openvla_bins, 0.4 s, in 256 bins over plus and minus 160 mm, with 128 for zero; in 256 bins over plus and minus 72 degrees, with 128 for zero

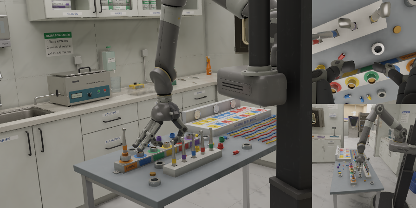R 46 162 1441, 7 98 19, -93 13 -33, 39, tips 0 -33 158, 30 124 158, 0 30 160, -30 124 158. Base. Camera 1338, -6 -98 -19

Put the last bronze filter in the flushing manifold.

106 158 66 125 81 119 65 128 128 128 128 128 128 128 128 128 128 129 127 128 128 128
